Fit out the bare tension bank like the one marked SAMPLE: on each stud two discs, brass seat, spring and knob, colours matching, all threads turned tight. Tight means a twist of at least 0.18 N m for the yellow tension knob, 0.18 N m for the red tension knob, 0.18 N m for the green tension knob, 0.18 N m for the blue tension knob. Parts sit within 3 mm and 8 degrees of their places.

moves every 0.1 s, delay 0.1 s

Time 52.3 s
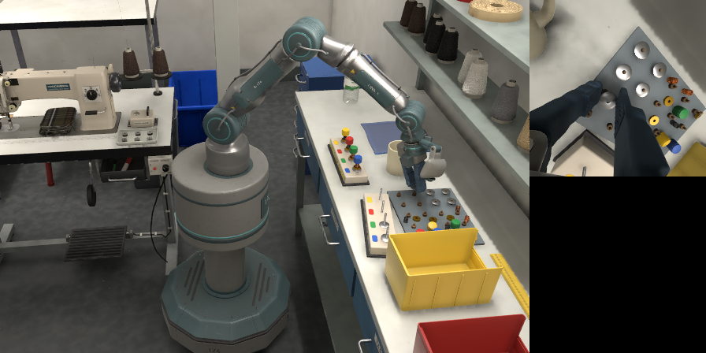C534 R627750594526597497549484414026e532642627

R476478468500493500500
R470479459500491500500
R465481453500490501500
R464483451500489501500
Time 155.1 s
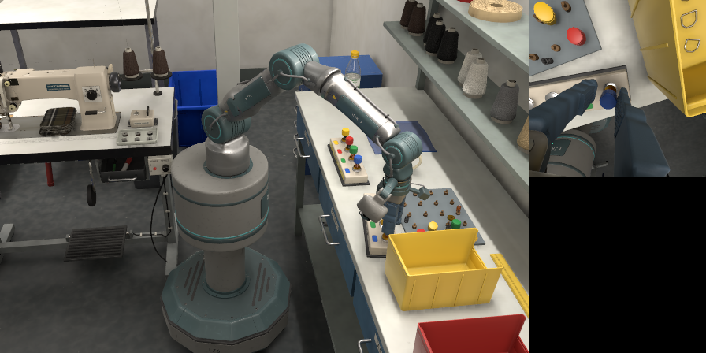C534 R591744534500600500449500414033e526651598

hold
hold
R498499500500484500500
R498499499500467500500
R501499500500453500500
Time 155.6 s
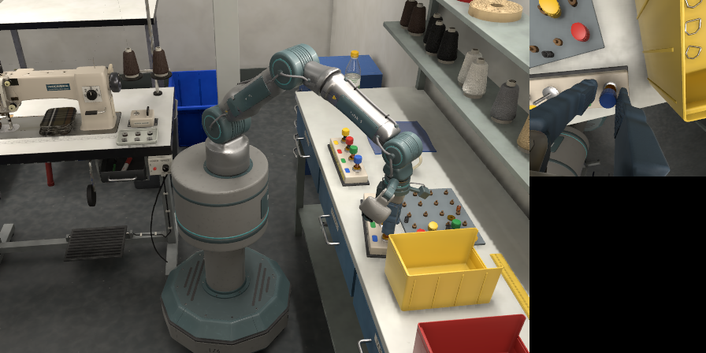C534 R590744534500600500470500405033e526651598

R505498501500445500500
R507498502500440500500
R506499504500440500500
R505499506500440500500
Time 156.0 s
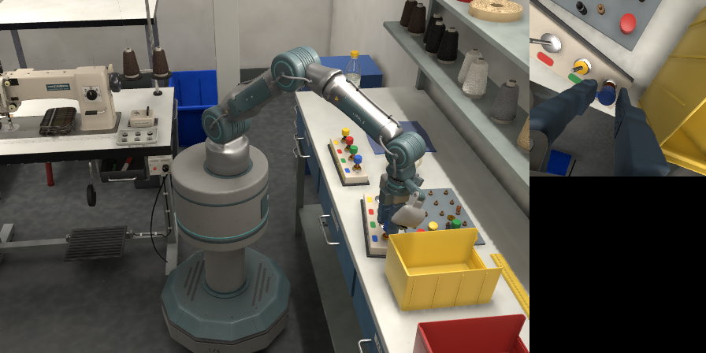C534 R593744534500600500550500414033e527653598

R505499507500440500500
R504498507500440500500
R502499508500440500500
R500499509501440500500
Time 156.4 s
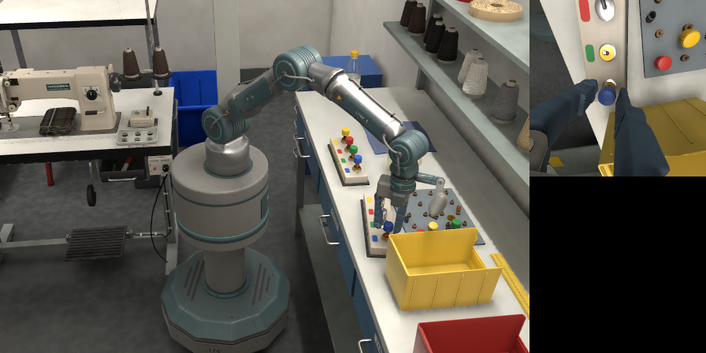C534 R595744537500600500599500483033e528652599

R498499509501440500500
R497498508500440500500
R495498508500440500500
R494499507501440500500
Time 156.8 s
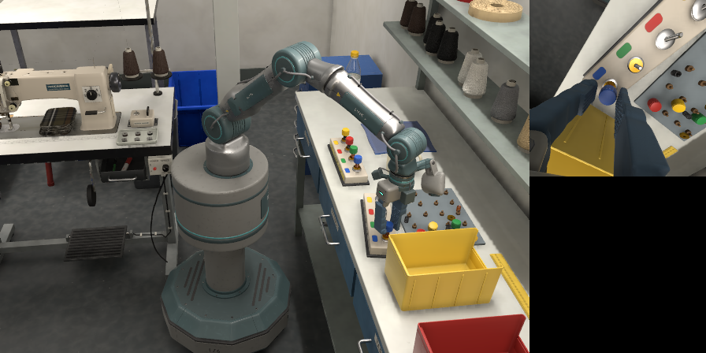C534 R594744540500600499576500565033e527650601

R493499506501440500500
R491498504500440500500
R491498503500439500500
R491499500500439501500
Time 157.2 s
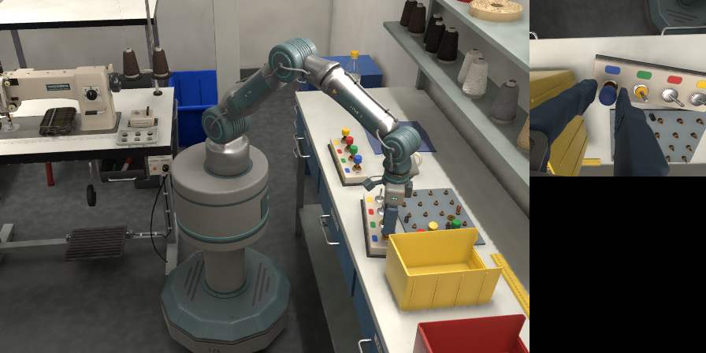C534 R591744541501600500498500600033e525647602

R492499498500440501500
R492499497500440501500
R493499496500440501500
R494499495500440500500
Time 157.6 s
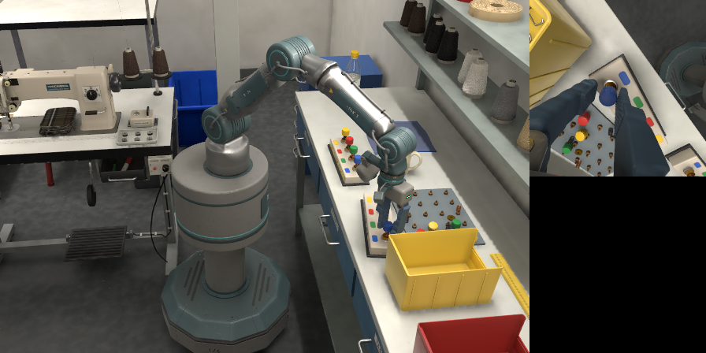C534 R588745540500600500422500563033e523647602

R496498494501440500500
R497498493500440501500
R500499493500441501481
R502499495500448500500
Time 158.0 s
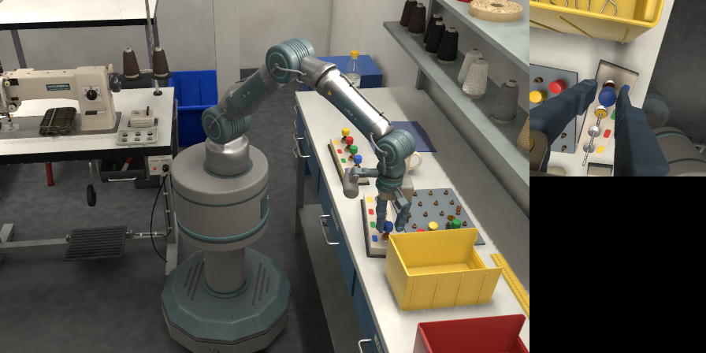C534 R587744537500600500402500481033e524648600

R503499497500459500500
R502499500500476500500
hold
hold
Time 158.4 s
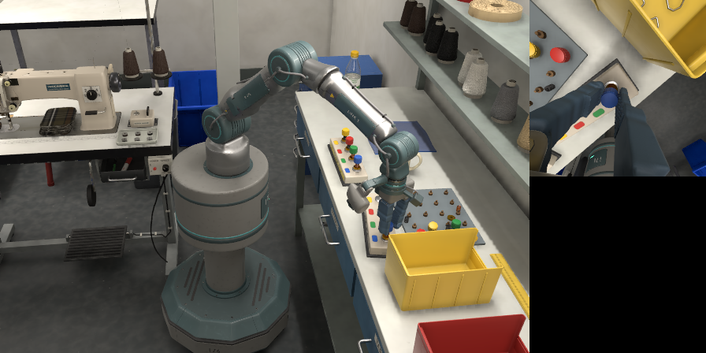C534 R589745536500600500417500444023e525650599

hold
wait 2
R498498503500516500500
R497498505499533500500
R498499506499547499500
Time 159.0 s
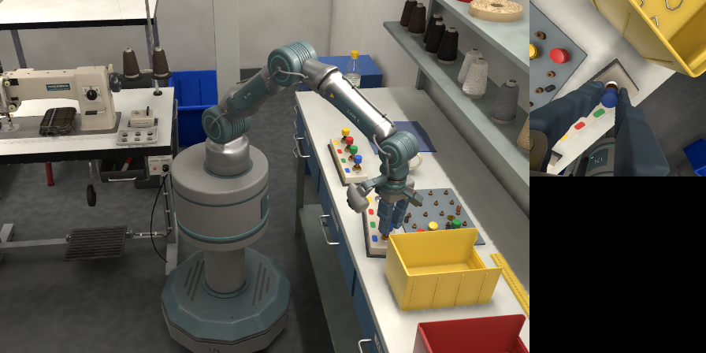C534 R588745536500600500409500458023e524649600

R499499507500555499500
R500499508500560500500
R501499508500560500500
R503499507500560499500
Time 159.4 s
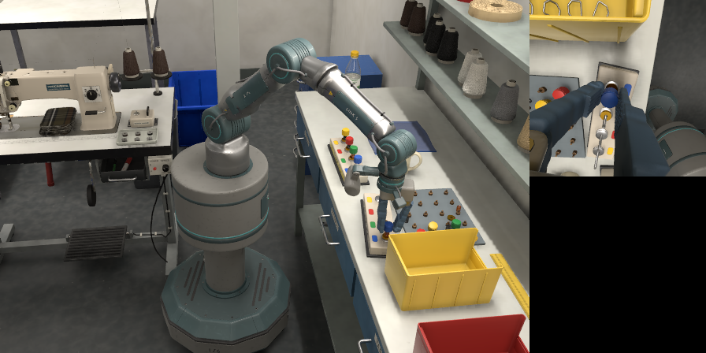C534 R588745538500600500407500536023e524648601

R504499506500560499500
R506499505499560499500
R506499504499560499500
R507499502499560499500
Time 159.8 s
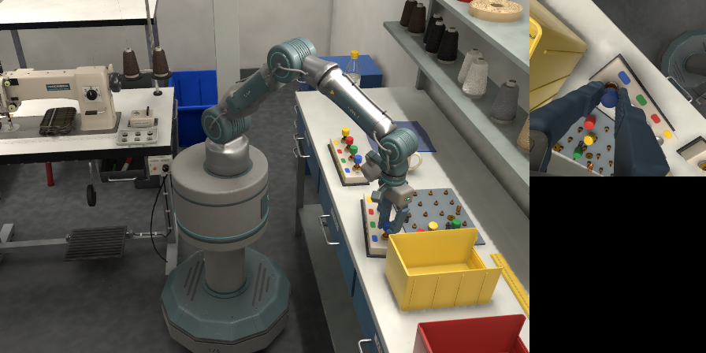C534 R590745540499600500468500595023e525648602

R507499501499560499500
R507499499499560499500
R507499497499560499500
R506499496498560499500
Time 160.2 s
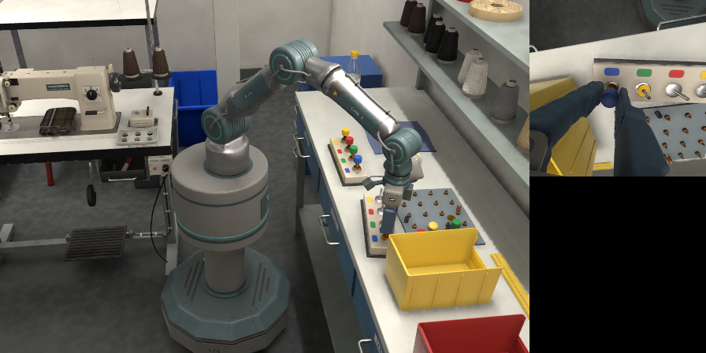C534 R592745540499600501552500585023e527650601

R505499495498560499500
R503498494498560499500
R502498493499560500500
R500499493498560500500
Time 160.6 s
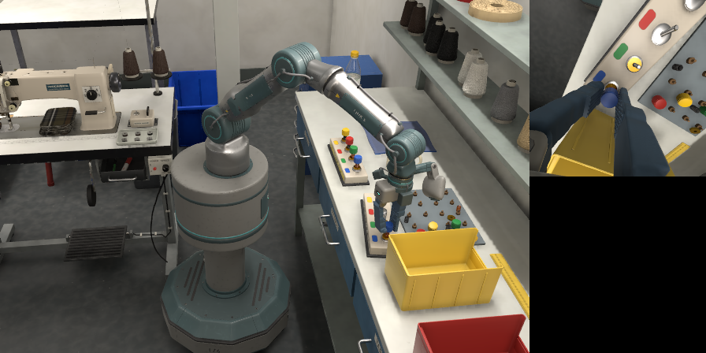C534 R594745538500600501599500514023e528652599

R499499493498560500500
R497498494499560500500
R495498494499560500500
R494498496499560500500
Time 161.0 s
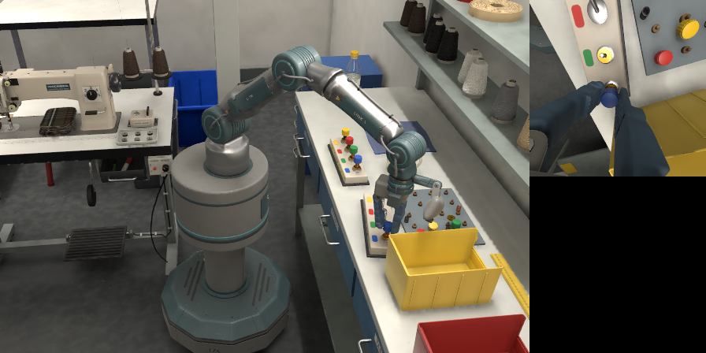C534 R593745536500600501574500433023e527652598

R493498497498560500500
R493498498499560500500
R492499500499559501510
R493498501499552501500
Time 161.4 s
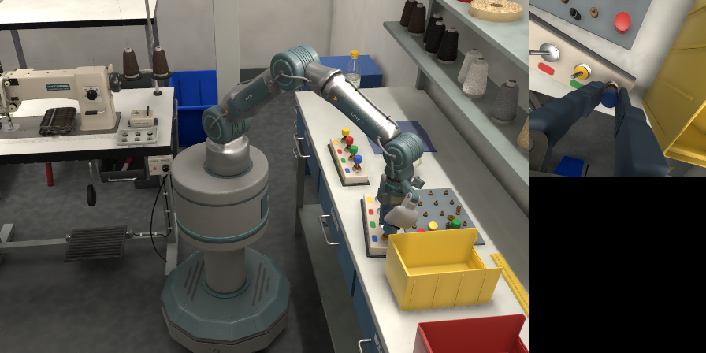C534 R591745535501600501497501400023e526651598

R494498502499541501500
R497498502499524500500
hold
hold
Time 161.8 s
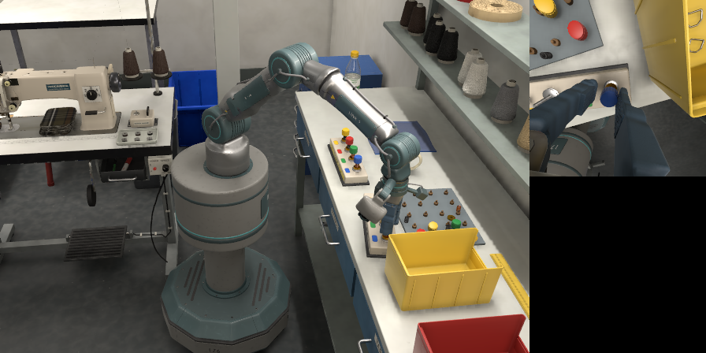C534 R589745535500600500449500414033e525650598

hold
hold
R499499502500500500500
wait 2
R500499499500484500500
R502499497500467500500
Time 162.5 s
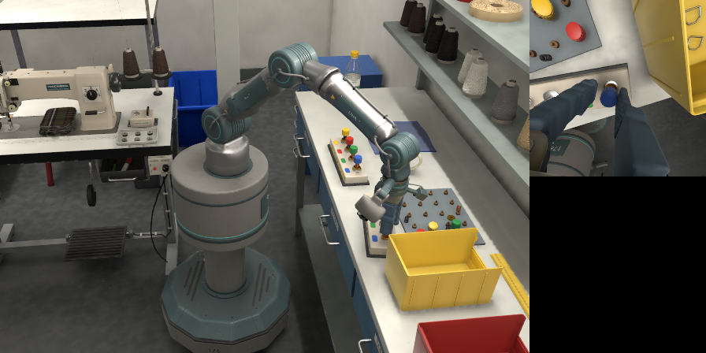C534 R589745535500600500451500413033e525651598

R504499497500453500500
R506498500500445500500
R507498502500441500500
R507498503500440500500
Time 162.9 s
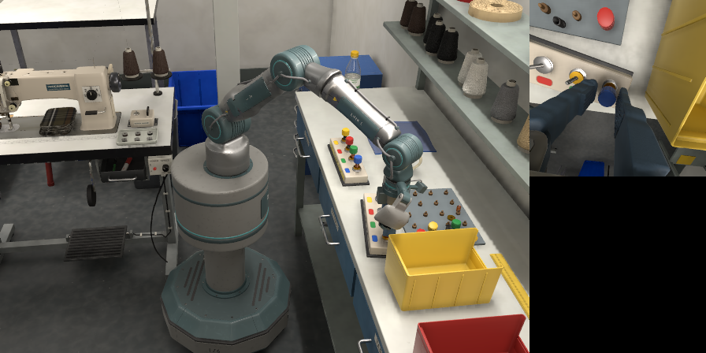C534 R592745534500600500519500402033e527652597

R506499505500439500500
R505498507500439500500
R503498508500440500500
R502498508500440500500
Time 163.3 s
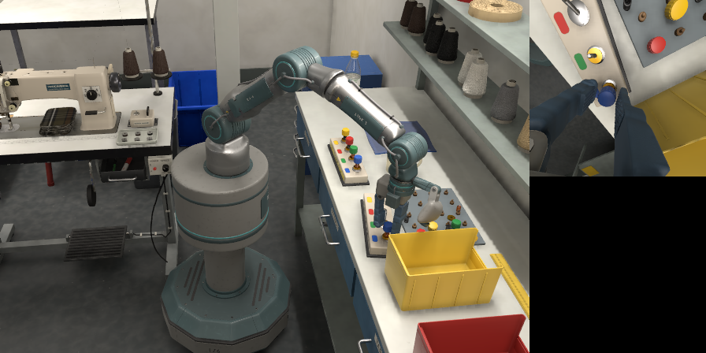C534 R595745536500600500588500453033e528653599

R500499509501440500500
R499498509501440500500
R497498508500440500500
R495498508500440500500
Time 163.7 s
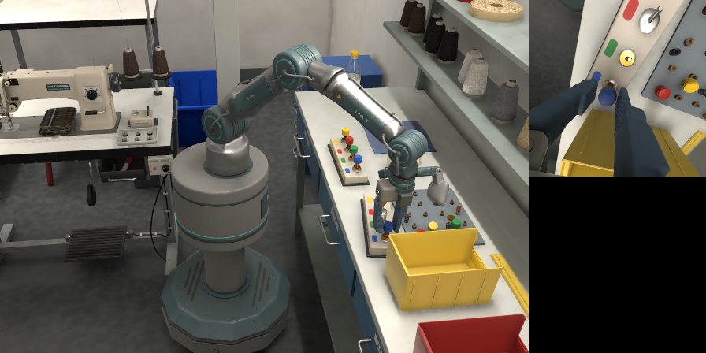C534 R595745539500600500593500537033e527651600

R493499507501440500500
R493498506501440500500
R492498504500440500500
R491498503500440501500
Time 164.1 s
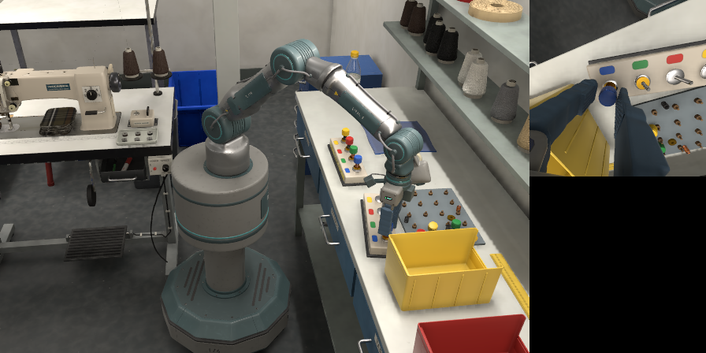C534 R592745541501600500531500595033e525648602

R491499500500440501500
R492499498500440500500
R492499497501440500500
R493498496500440501500
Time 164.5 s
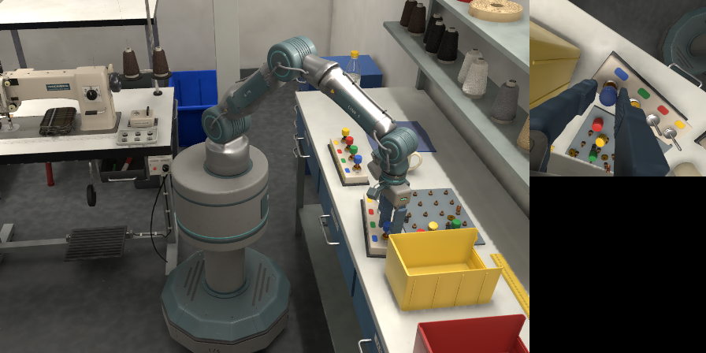C534 R589745541501600500447500585033e524647602

R494498495500440501500
R496498494500440500500
R497498493500440500500
R499499493500441500481
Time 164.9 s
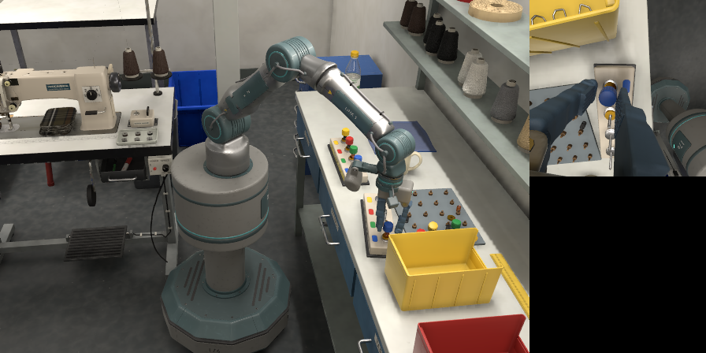C534 R587745538500600500401500513033e523648600

R502499495500448501500
R504499497500459500500
R501498500500476500500
hold
